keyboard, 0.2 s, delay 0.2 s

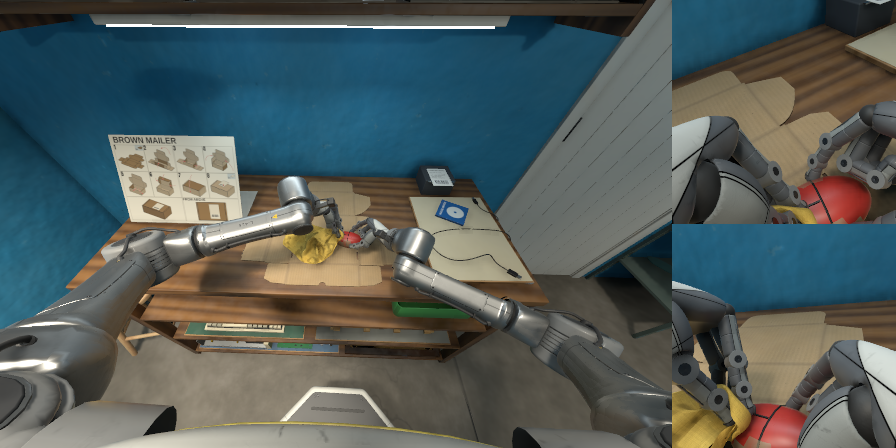R 54 583 464, -70 71 6, 6 -2 100, 25, tips 15 29 133, 13 92 135, 7 48 68, -11 47 60. L 7 564 481, 34 90 -27, -25 -19 -95, 0, tips 17 -43 134, 27 -53 135, 7 -49 135, -11 -46 129. Base. Head 3 47. Camera 1430, 0 74 68, 100 0 0

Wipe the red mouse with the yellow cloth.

R> d1 s1 x14 L> a5 r3 s15 i6 l1
